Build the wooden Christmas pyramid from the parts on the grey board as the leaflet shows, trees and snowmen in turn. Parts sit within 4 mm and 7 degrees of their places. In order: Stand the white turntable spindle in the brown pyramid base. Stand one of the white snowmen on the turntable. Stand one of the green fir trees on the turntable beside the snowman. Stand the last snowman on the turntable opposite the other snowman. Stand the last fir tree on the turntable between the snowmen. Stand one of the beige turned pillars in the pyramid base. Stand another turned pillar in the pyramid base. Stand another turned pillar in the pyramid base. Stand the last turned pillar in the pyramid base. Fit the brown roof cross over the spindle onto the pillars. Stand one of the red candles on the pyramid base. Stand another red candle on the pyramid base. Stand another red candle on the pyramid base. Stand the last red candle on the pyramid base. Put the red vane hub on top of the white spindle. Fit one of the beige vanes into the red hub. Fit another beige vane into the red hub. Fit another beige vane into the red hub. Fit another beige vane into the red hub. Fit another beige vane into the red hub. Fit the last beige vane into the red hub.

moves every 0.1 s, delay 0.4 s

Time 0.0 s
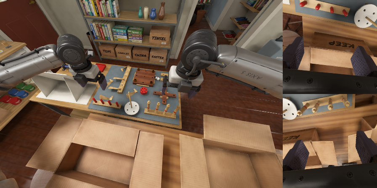C556 R535580308500600500598500481094e605545267 L443590327500600500598500481094e373556286 E510556

hold
R500499500 L500499500
R500495500e500495500 L500495500e500495500
R500489500e500489500 L500489500e500489500
R500484500e500483500 L500484500e500483500
R500480500e500480500 L500480500e500480500
R500476500e500477500 L500476500e500477500
R500471500e499475500 L500471500e501475500
R500474500e499476500 L500474500e501476500
R500477500e500478500 L500477500e500479500
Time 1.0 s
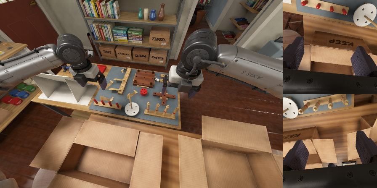C556 R538580309500600500598500482094e609547269 L446590326500600500598500482094e377558285 E510556

R500479500e500479500 L500480500e500479500
R500480500e500479500 L500480500e500479500
R500480500e500479500 L500479500e500479500
R500480500e500479500 L500479500e500479500
R500480500e500479500 L500480500e500479500
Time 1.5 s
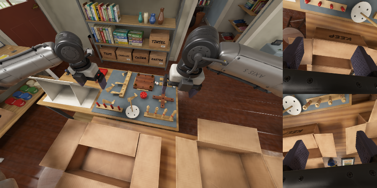C556 R532576303500600500598500482094e603544263 L441586320500600500598500482094e372555279 E510556

R500479500e500479500 L500479500e500479500
R500478500e500479500 L500479500e500479500
R500478500e500479500 L500478500e500479500
R500480500e500479500 L500480500e500479500
R500479500e500479500 L500479500e500479500
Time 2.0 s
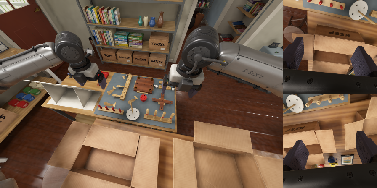C556 R534578308500600500599500483094e605546269 L443588325500600500599500483094e374557283 E510556

R500479500e500479500 L500479500e500479500
R500479500e500479500 L500479500e500479500
R500480500e500479500 L500480500e500480500
R500480500e500480500 L500480500e500480500
R500480500e500480500 L500480500e500480500
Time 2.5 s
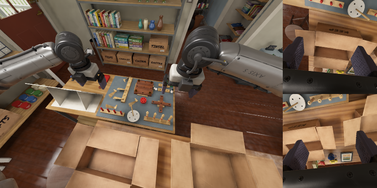C556 R534575304500600500598500481094e605543264 L443585323500600500598500482094e373554282 E510556

R500480500e500480500 L500480500e500480500
R500480500e500480500 L500480500e500480500
R500482500e500481500 L500483500e500481500
R500487500e501484501 L500487500e499483500
R500493500e501490501 L500493500e499489499
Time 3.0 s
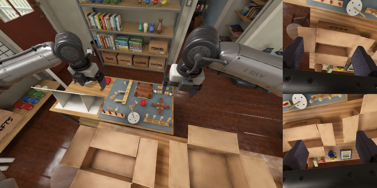C555 R534575302500600500598500482094e605543263 L443585320500600500598500482094e373554279 E510556

hold
hold
hold
hold
hold
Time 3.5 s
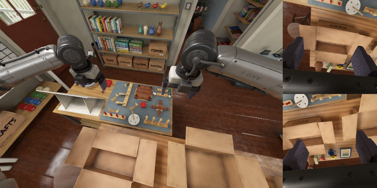C556 R536578306500600500598500482094e607544266 L445588324500600500598500482094e375554283 E510556

B501500502
B506500509
B513500519
B520499531
B527499542
B534498552
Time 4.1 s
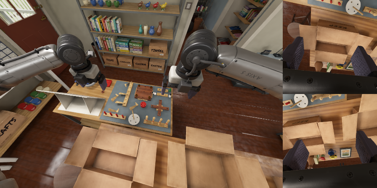C556 R536578306500600500598500482094e607543266 L444588324500600500598500482094e375554283 E510556

B541496560
B546494568
B550492574
B553488579
B555484582
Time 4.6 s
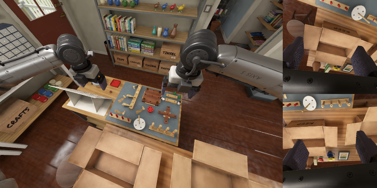C555 R532581304500600500598500482094e604547261 L440591322500600500598500483094e372558281 E510556

B556480584
B555477584
B552475583
B548473579
B543472575
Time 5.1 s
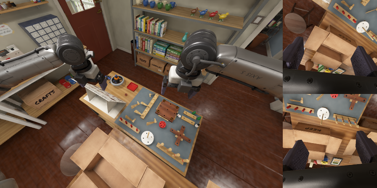C556 R535577311500600500599500484094e607543267 L444587326500600500599500485094e376554284 E510556

B537472568
R500500500 B531474561
B526477552
B520481543
B514485533
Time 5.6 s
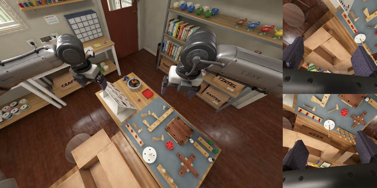C555 R533579309500600500599500485094e605545267 L441590324500600500599500485094e373556282 E510556

B509490522
B504495511
hold
hold
hold
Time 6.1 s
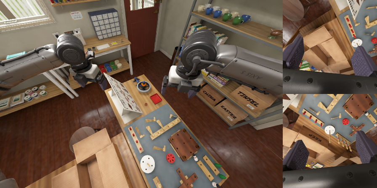C556 R531579306500600500598500483094e601545266 L439589323500600500599500483094e370555282 E510556

hold
hold
E487504
E460511
E425520
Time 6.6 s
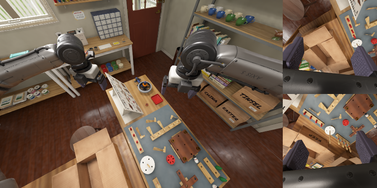C556 R536579304500600500598500482094e607544264 L444589321500600500598500483094e375555279 E510556

E393528
E374534
E372534
E388530
E420521
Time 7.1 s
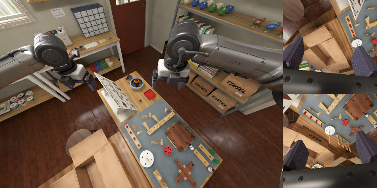C558 R527580312500600500600500494094e602546281 L434590318500600500600500494094e370556269 E500559

hold
hold
hold
hold
hold
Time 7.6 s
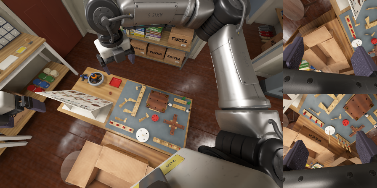C567 R477579309500600500586500551094e557545325 L397589262500600500586500551094e371556186 E467567

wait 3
R499501497499501500500
R499503493497502500500
R498506488494504500500e498501500
R497507484491506499500e498501500
R495508479488509499500e495500499
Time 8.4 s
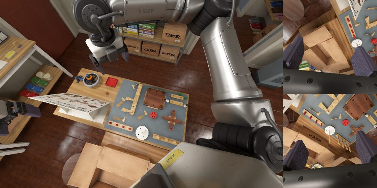C568 R472579307500600500583500556094e550545329 L395589255500600500582500557094e374556177 E465568

R495510474486511498500e495503500
R495510469484513497500e494503500
R495510465482515495500e493505500
R494508461479518493500e492503499
R494507459477521491500e492504499
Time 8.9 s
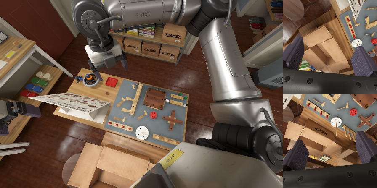C568 R470582299500599485588507547094e549545329 L395589255500600500582500557094e374556177 E465568

R493504457475524488500e492504499
R492502455474527483500e490505499
R491499455473529479500e489506499
R489497457472531475500e489507499
R486496460471532470500e489509499
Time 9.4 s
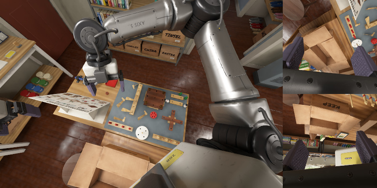C568 R467587280501587452599507514094e545547328 L395589255500600500582500557094e374556177 E465568

R482495464471534466500e488508498
R478495469471535461500e488508498
R475497475470536456500e489508498
R472502480470536452500e489508498
R469508486470536449500e489509498
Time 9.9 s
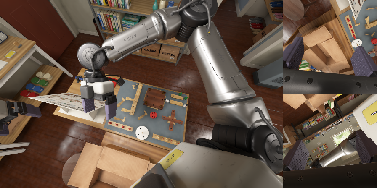C568 R461586258495555416586460469094e539550328 L395589255500600500582500557094e374556177 E465568

R468515492470536447500e488508497
R469523497471536445500e488510497
R471531501471537442500e490510498
R475539505472538441500e489510497
R483547507473538441500e490510497
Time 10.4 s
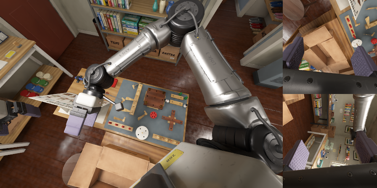C568 R447587248467521408502403477094e533554327 L395589255500600500582500557094e374556177 E465568

R493551507476538443500
R503552506479537446500
R513551505483535448500
R522550503486533450500
R530546501490531453500
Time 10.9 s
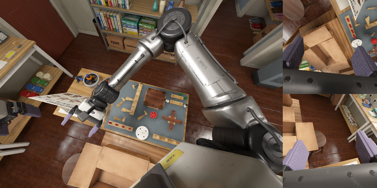C568 R435606249435532431426454548094e527559325 L395589255500600500582500557094e374556177 E465568

R537542500492529455500e495510498
R542536499495527457500e495509498
R545530497498525459500e493506497
R547524497501522462500e493505497 Le500498500
R547519497502520465500e495506497 Le500500500
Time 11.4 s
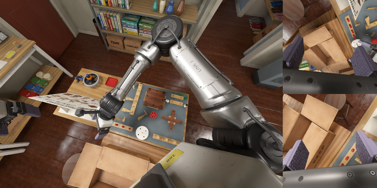C568 R445631251447572455464529589094e523563324 L395589255500600500582500557094e374555177 E465568

R547514497503517467500e496507498 Le500500499
R543508497505515470500e495506498
R539504498505512474500e495505498
R535501498505510477500e496504498
R530500499505508480500e496503498
